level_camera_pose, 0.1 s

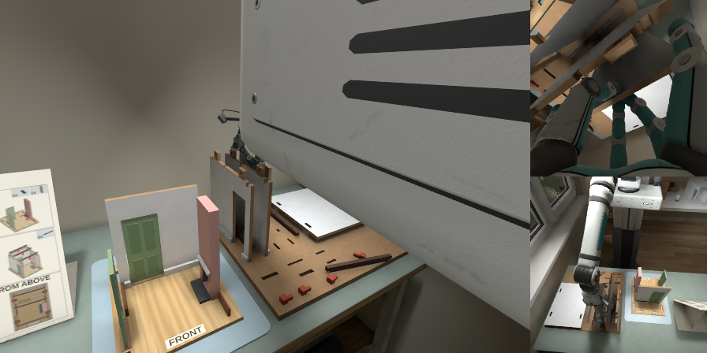R -18 242 748, 0 100 0, 85 1 52, 5, tips 0 -11 146, 89 -29 145, 6 8 146, -6 8 146, -90 -29 145. Base. Camera 469, 2 36 93, 100 -5 0
R495560437500600500585501552005t500500500i500500500m500500500r500500500l500500500 B500500500

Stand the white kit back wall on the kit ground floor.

R495554437500600500585501552009t500523482i499500500m487482485r513482484
